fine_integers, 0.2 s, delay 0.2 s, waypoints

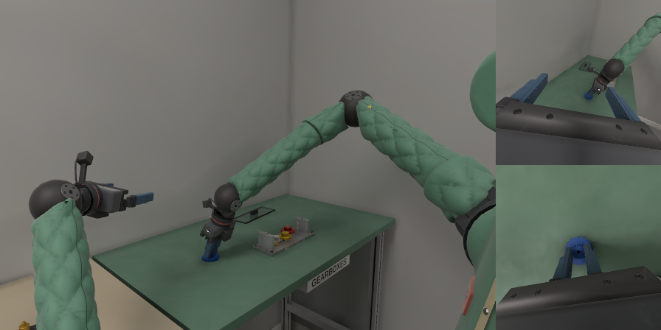R 816 -332 22, 37 -6 -93, -18 -98 0, 23. L 880 -59 284, 10 -98 -16, -99 -8 -12, 110. Base. Camera 272 560 502, 41 -89 -18, -91 -42 -1
81604,-33151,2226,30408,-2687,5889,2285,88048,-5907,28352,13438,-13669,12779,11000,0,0,0

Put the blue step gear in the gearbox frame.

81633,-33153,2477,30352,-2814,5914,35,88068,-5933,28363,13427,-13667,12793,11000,-12,35,4
